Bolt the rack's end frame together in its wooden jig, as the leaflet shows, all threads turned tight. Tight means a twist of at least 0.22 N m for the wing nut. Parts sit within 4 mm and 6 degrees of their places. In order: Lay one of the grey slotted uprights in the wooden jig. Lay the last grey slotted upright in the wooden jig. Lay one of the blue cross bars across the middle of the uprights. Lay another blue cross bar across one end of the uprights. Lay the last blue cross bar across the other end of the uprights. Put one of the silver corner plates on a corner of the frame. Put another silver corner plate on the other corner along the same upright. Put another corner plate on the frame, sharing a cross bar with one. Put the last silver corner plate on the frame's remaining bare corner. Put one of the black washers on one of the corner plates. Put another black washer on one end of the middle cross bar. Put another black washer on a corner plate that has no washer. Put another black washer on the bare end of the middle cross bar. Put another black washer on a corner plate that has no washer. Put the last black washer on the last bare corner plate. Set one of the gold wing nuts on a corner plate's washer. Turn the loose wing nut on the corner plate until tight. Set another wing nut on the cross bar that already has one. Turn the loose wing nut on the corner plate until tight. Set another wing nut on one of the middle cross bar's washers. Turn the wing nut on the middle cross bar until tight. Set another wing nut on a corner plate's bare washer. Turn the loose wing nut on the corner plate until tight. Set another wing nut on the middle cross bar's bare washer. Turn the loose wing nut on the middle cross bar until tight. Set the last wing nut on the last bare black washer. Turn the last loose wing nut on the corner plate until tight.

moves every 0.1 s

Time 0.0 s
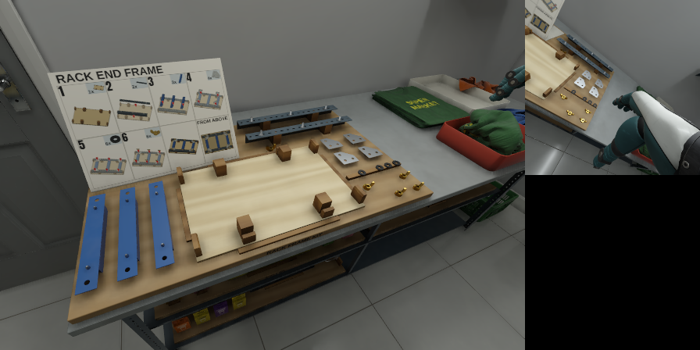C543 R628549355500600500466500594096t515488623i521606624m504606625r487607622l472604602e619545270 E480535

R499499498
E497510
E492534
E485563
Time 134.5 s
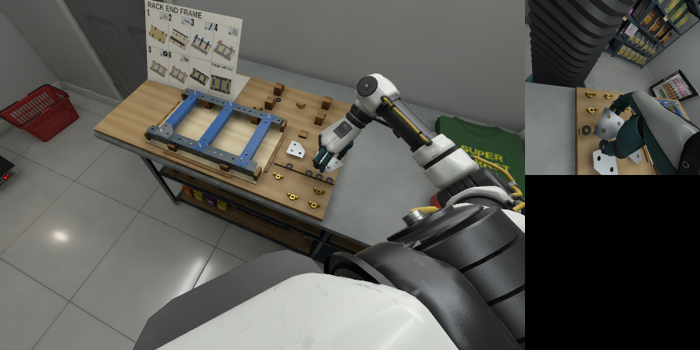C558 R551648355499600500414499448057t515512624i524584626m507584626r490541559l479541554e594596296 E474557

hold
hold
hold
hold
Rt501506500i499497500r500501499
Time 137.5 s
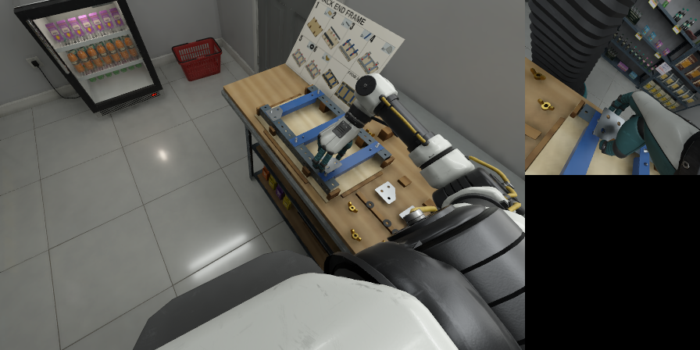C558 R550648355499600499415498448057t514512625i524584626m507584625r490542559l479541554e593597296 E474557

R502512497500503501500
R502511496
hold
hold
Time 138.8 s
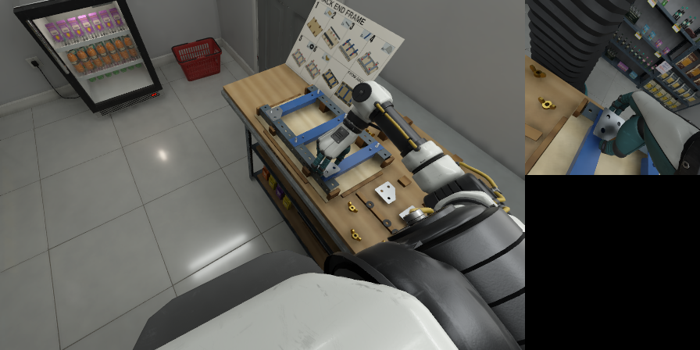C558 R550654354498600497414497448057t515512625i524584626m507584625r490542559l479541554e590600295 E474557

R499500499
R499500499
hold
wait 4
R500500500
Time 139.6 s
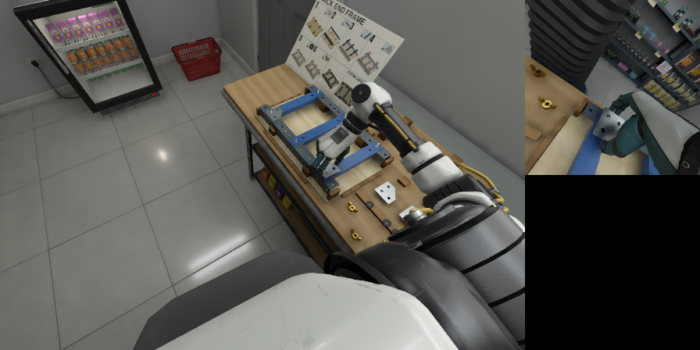C558 R550654354499600497414497448057t515512625i524584626m507584625r490542559l479541554e590600295 E474557

R500501500
R499501499
hold
hold
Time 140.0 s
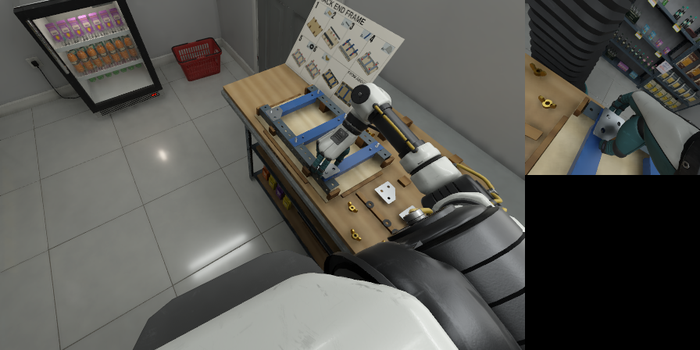C558 R550655354499600497414497448057t515512625i524584626m507584625r490542559l479541554e589601295 E474557

hold
Rt500503500i500499500m500498500
Rt501500500i500500501m500499500
Rt500498500i500502500m500502500
Rt500496500i500504500m500505500
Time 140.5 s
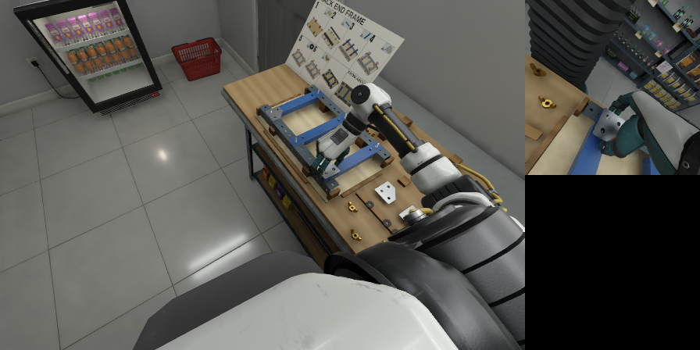C558 R550655354499600497414497448060t515510625i524585626m507585625r490542559l479541554e589601295 E474557

Rt500496500
Rt500496500r500500502l500500501
Rl500498503
Rl500499504
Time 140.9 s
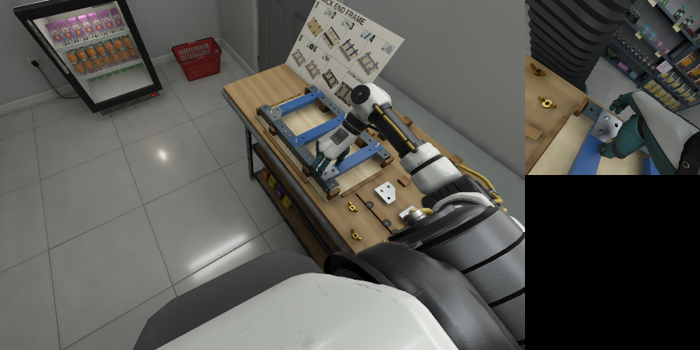C558 R550655354499600497414497448067t515506625i524588626m507589625r490542560l478539556e589601295 E474557

Rt500499499r500500502l501499504
Rl501500502
Rr500500502l500500502
Rt500499500r500500502l500500501
hold
R499497500r500500502
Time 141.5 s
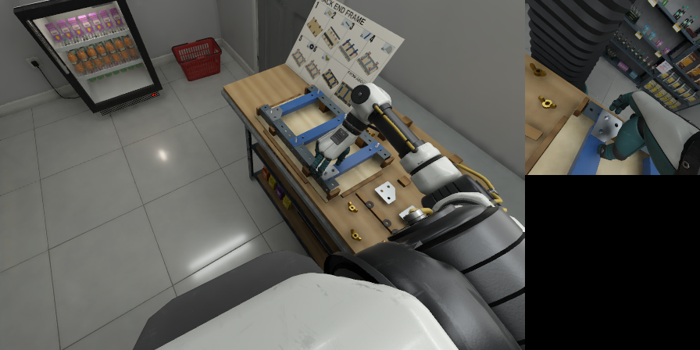C558 R550655354499600497414497448068t515505624i524588626m507589625r490542564l478539559e589601295 E474557

R499488499
R499479498r500499501
R499482498r500499501
hold
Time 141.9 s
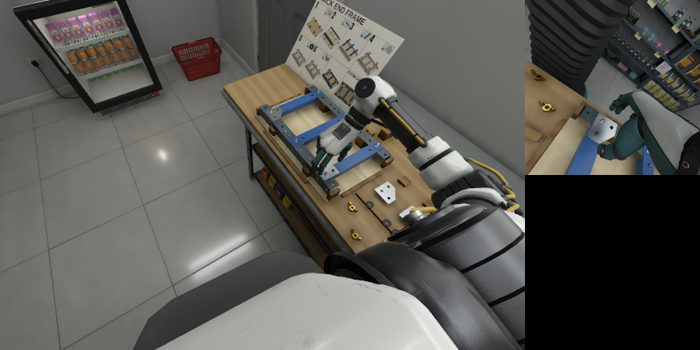C558 R550649354499600497414497448069t515505624i524588626m507589625r490541565l479539559e592597296 E474557

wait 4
R499498500
hold
hold
hold
B498498498
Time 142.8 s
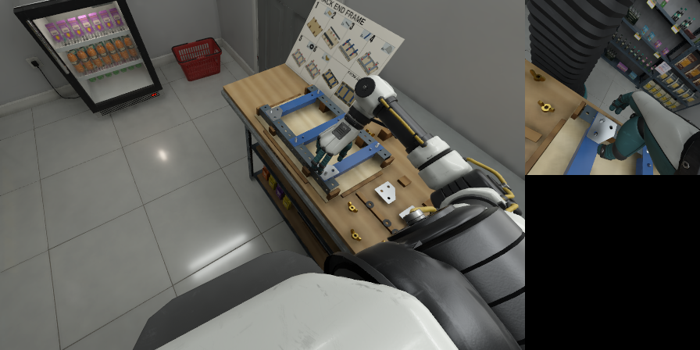C558 R550649354499600497414497448069t515505624i524588626m507589625r490541566l479539559e592597296 E474557

B493494490
B486489479
B479484468
B473480460
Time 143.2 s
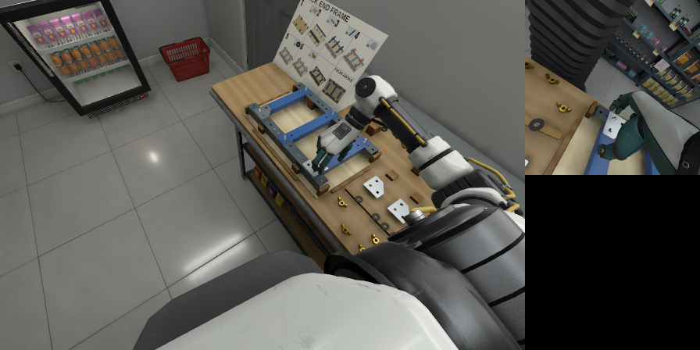C558 R551650354499600497414497448069t515505624i524588626m507589625r490541566l479539559e594597294 E474557

B469477455
B468476453
B470477455
B474481461
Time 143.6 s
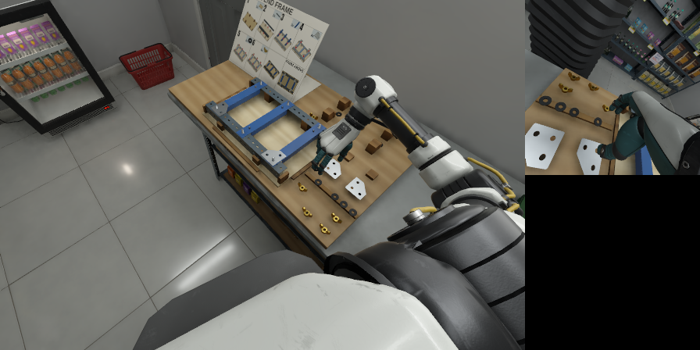C558 R550649354498600497414497448069t515505624i524588626m507589625r490541566l479539559e591597296 E474557

B479485469
B486490479
hold
hold
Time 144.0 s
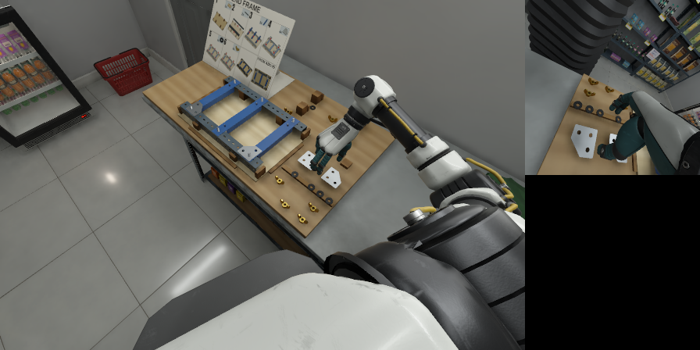C557 R549649355498600497414497448069t515505624i524588626m507589625r490541566l479539559e590598297 E474557

hold
hold
hold
hold
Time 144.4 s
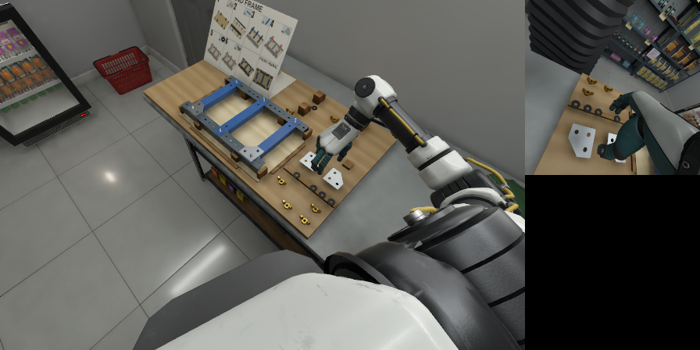C558 R550649354499600497414497448069t515505624i524588626m507589625r490541566l479539559e593597295 E474557

hold
hold
hold
R502507499500497500500
